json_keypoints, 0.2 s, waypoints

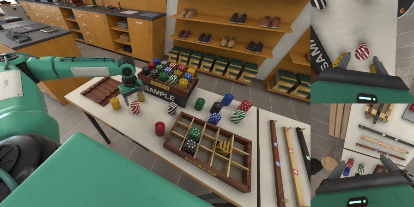R 703 -421 262, 0 1 -100, -92 -40 0, 110. L 473 336 97, 0 0 -100, -89 46 0, 70. Base. Camera 127 35 560, 61 29 -74, 43 -90 0
{"right": {"points": [703.8, -421.9, 382.4, 763.0, -395.4, 262.4, 643.8, -447.1, 262.4]}, "left": {"points": [472.9, 336.1, 217.2, 433.3, 356.4, 97.1, 512.7, 314.7, 97.4]}, "base": [0.0, 0.0, 0.000]}

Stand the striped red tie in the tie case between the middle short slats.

{"right": {"points": [703.9, -421.8, 382.4, 763.2, -395.3, 262.3, 643.9, -447.1, 262.4]}, "left": {"points": [473.3, 334.8, 205.4, 433.7, 355.1, 85.3, 513.1, 313.5, 85.6]}, "base": [-0.2, 0.2, 0.000]}
